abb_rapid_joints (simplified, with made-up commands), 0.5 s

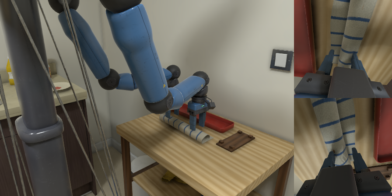R joints -17 19 76 0 -96 -73, 532 -80 52, -1 0 -100, 100 0 -1, 49. L joints -15 18 78 0 -96 -75, 531 96 52, 0 0 -100, -100 0 0, 49. Torso joints 789. Base. Camera -226 -747 559, 54 77 -35, 81 -59 -2
T_ROB_R: MoveAbsJ [-16.8,19.1,76.4,0.0,-96.0,-73.2], v10, fine, tool0;
T_ROB_R: g_MoveTo 49.4;
T_ROB_L: MoveAbsJ [-14.9,18.0,77.9,-0.1,-96.0,-75.1], v10, fine, tool0;
T_ROB_L: g_MoveTo 49.4;
Set_torso [789.0];
Set_base [0.0,0.0,0.0];

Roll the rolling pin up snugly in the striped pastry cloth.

T_ROB_R: MoveAbsJ [-15.9,23.0,71.5,0.2,-94.7,-74.0], v50, fine, tool0;
T_ROB_R: g_MoveTo 49.2;
T_ROB_L: MoveAbsJ [-14.0,21.9,73.2,0.1,-95.0,-76.0], v50, fine, tool0;
T_ROB_L: g_MoveTo 49.2;
Set_base [-0.1,-0.1,0.0];
